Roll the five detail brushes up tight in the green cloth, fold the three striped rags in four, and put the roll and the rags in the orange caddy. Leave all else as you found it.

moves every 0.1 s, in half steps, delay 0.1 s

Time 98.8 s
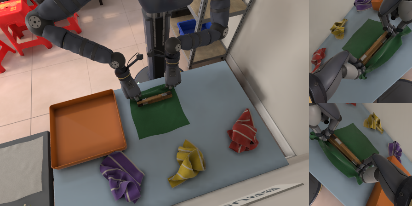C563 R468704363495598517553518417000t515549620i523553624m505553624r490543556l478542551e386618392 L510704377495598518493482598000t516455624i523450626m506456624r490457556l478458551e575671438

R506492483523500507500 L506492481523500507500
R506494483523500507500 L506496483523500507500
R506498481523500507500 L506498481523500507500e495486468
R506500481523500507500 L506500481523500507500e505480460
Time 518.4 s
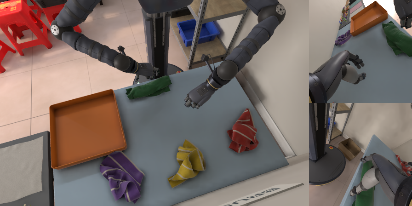C563 R481707394500600504593498536096t515488623i523603625m507606626r490540566l479539559e390643413 L537690347498600509585497553020t515471624i524436625m506436626r490459566l478461559e612629412

R502516500
R502514500
R500512498
R501510494
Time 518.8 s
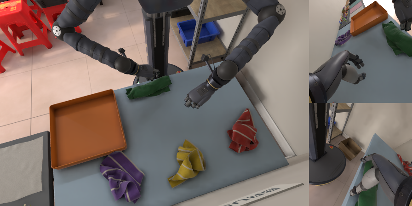C563 R481710394500600504593498536096t515488623i523603625m507606626r490540566l479539559e391644414 L537690347498600509585497553020t515471624i524436625m506436626r490459566l478461559e612629412

R502506490
R505502487
R506500483
R506500481
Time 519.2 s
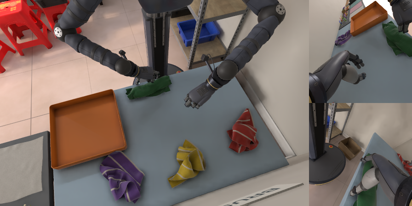C563 R482711391501600504593498536096t515488623i523603625m507606626r490540566l479539559e392646413 L537690347498600509585497553020t515471624i524436625m506436626r490459566l478461559e612629412

R506500481
R504500482
R504500482
R506500481
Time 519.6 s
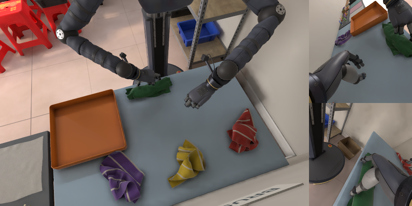C563 R483711387500600504593498536096t515488623i523603625m507606626r490540566l479539559e394647411 L537690347498600509585497553020t515471624i524436625m506436626r490459566l478461559e612629412

R506500481
R507500479
R508500473
R509500471
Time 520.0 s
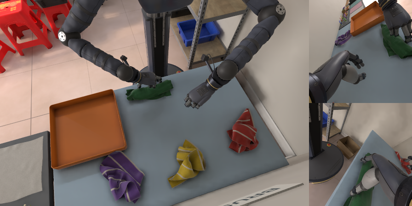C563 R484711383500600504593498536096t515487623i523603625m507606626r490540566l479539559e396649409 L537690347498600509585497553020t515471624i524436625m506436626r490459566l478461559e612629412

R511498470
R512498468
R510500467
R509500469
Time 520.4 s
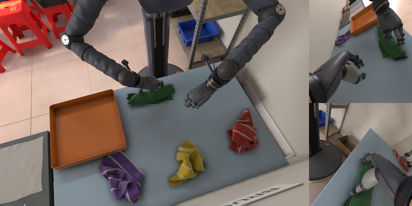C563 R486711376500600504593498536096t515487623i523603625m507606626r490540566l479539559e400651405 L537690347498600509585497553020t515471624i524436625m506436626r490459566l478461559e612629412

R509500469
R512500468
R512500468
R510500467
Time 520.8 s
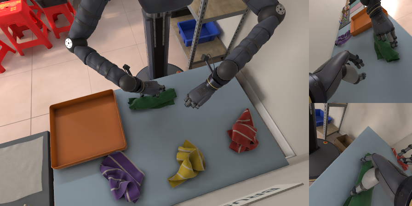C563 R489711369501600504593498536096t515487623i523603625m507606626r490540566l479539559e404652402 L537690347498600509585497553020t515471624i524436625m506436626r490459566l478461559e612629412

R509500471
R508500473
R507500479
R505500487
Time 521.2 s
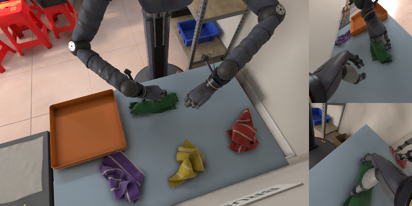C563 R491711362500600504593498536096t515487623i523603625m507606626r490540566l479539559e408654398 L537690347498600509585497553020t515471624i524436625m506436626r490459566l478461559e612629412

hold
hold
R500500500
hold
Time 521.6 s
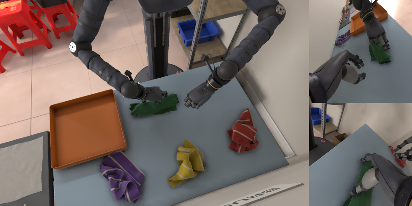C563 R491711361500600504593498536096t515487623i523603625m507606626r490540566l479539559e410654397 L537690347498600509585497553020t515471624i524436625m506436626r490459566l478461559e612629412

hold
hold
hold
hold
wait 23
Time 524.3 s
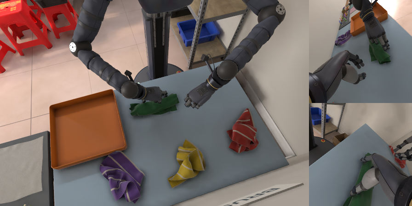C563 R491711361500600504593498536096t515487623i523603625m507606626r490540566l479539559e410654397 L537690347498600509585497553020t515471624i524436625m506436626r490459566l478461559e612629412

hold
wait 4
R500496502
R499490504498500500500
R497484503498502500500
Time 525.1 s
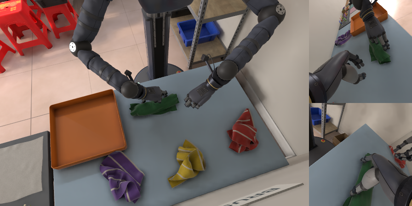C563 R491711362501600504593498536096t515487623i523603625m507606626r490540566l479539559e410654397 L537690347498600509585497553020t515471624i524436625m506436626r490459566l478461559e612629412

R497478505498502500500
R500476502498502500500
R500476498496504499500
R502476490496506499500
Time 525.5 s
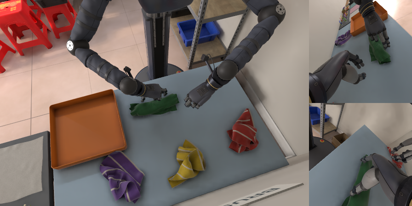C563 R491706362501600502594498535096t515487623i523603625m507606626r490540566l479539559e407652397 L537690347498600509585497553020t515471624i524436625m506436626r490459566l478461559e612629412

R506476485498506500500
R506480481500506500500
R507486479500504500500
R508494475
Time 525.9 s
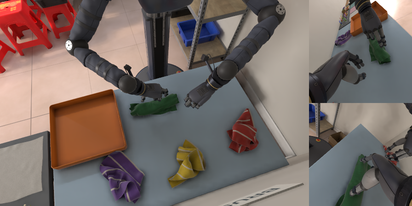C563 R492702359501600501595499531096t515487623i523603625m507606626r490540566l479539559e407651396 L537690347498600509585497553020t515471624i524436625m506436626r490459566l478461559e612629412

R511498472
R511502472
R509502471
R509504471
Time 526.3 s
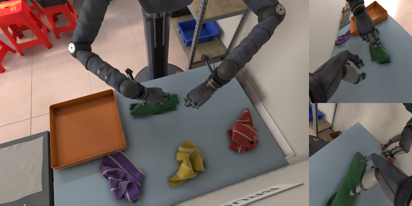C563 R494701352501600501595499530096t515487623i523603625m507606626r490540566l479539559e411652393 L537690347498600509585497553020t515471624i524436625m506436626r490459566l478461559e612629412

R510504474
R506506483
R502508490
R500512498
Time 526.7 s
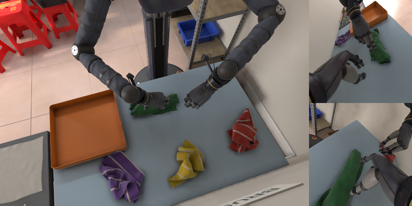C563 R495703348501600501595499530096t515487623i523603625m507606626r490540566l479539559e415652390 L537690347498600509585497553020t515471624i524436625m506436626r490459566l478461559e612629412

R500514500
R500514502
R500514502
R499512504
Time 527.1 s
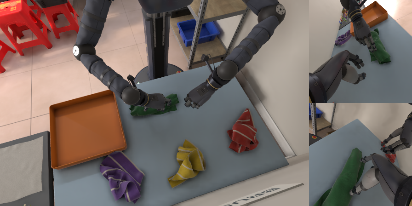C563 R495706348501600501595498530096t515487623i523603625m507606626r490540566l479539559e416653390 L537690347498600509585497553020t515471624i524436625m506436626r490459566l478461559e612629412

R498508508
R495504511
R494500515
R494500519
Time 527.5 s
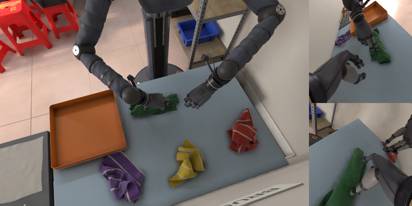C563 R495707349501600501595499530096t515487623i523603625m507606626r490540566l479539559e415654391 L537690347498600509585497553020t515471624i524436625m506436626r490459566l478461559e612629412

R494500519
R494500519
R494500519
R494498519
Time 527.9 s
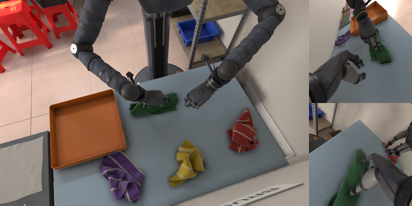C563 R493707354501600501595499530096t515487623i523603625m507606626r490540566l479539559e412653394 L537690347498600509585497553020t515471624i524436625m506436626r490459566l478461559e612629412

R496498519
R496500519
R494500517
R494500517
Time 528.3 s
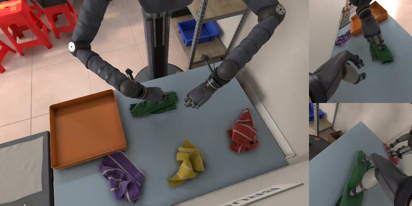C563 R492707358501600501595499530096t515487623i523603625m507606626r490540566l479539559e409653396 L537690347498600509585497553020t515471624i524436625m506436626r490459566l478461559e612629412

R494500519
R494500519
R494500519
R496502519
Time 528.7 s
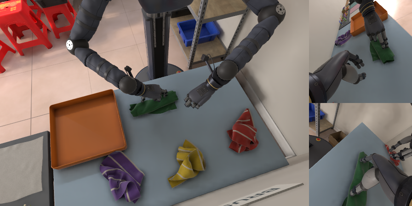C563 R491707362501600501595499530096t515487623i523603625m507606626r490540566l479539559e407652398 L537690347498600509585497553020t515471624i524436625m506436626r490459566l478461559e612629412

R496502518
R494500517
R494500515
R495500511
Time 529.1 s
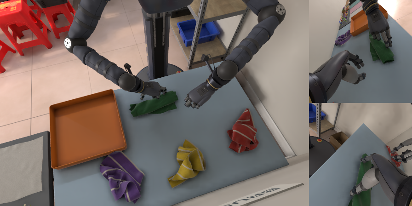C563 R490707365501600501595499530096t515487623i523603625m507606626r490540566l479539559e404652401 L537690347498600509585497553020t515471624i524436625m506436626r490459566l478461559e612629412

hold
R500500502
hold
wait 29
R500496500
